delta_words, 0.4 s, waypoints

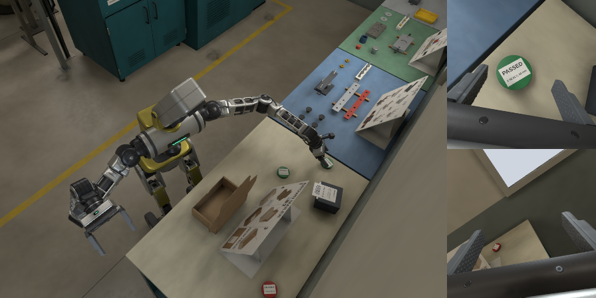R -281 1021 345, 64 24 -73, -76 28 -58, 110. L 625 1365 926, 63 77 -11, -18 0 -98, 92. Base. Camera 1444, 5 82 57, 100 -6 0

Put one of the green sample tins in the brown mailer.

R right 0 L right 26 down 58 away 5 B500500500
